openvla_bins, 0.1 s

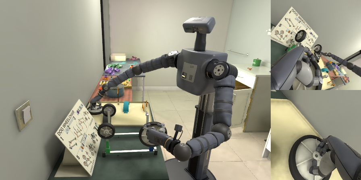R -352 176 1560, -1 94 35, -95 10 -31, 14, tips 17 24 106, 18 64 107, 6 43 74, -10 41 66, -21 39 60. L 93 175 914, 2 -35 93, 100 0 -2, 19, tips 17 -23 106, 17 -70 108, 6 -44 75, -10 -41 66, -22 -39 60. Base. Camera 1523, 1 -94 -35

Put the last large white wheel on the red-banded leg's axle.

128 128 128 128 128 128 0 128 132 126 129 125 126 128 128 127 128 128 127 128 128 127 128 128 128 128 128 128 51 128 128 128 128 128 128 128 128 128 128 128 128 128 128 128 128 128 128
